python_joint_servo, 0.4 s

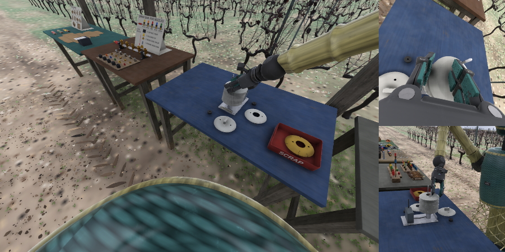R joints 143 15 31 112 12 -4 105, 768 61 185, 43 58 -69, 89 -39 23, 43. Torso joints 513. Base. Camera 121 30 557, 60 26 -76, 40 -92 0
arm.servo_j([2.487, 0.267, 0.548, 1.950, 0.211, -0.063, 1.828])
arm.gripper.move(0.043)
torso.move(0.513)
base.move(0.000, 0.000, 0.000)

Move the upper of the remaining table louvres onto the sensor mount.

arm.servo_j([2.487, 0.268, 0.548, 1.950, 0.210, -0.064, 1.828])
arm.gripper.move(0.058)
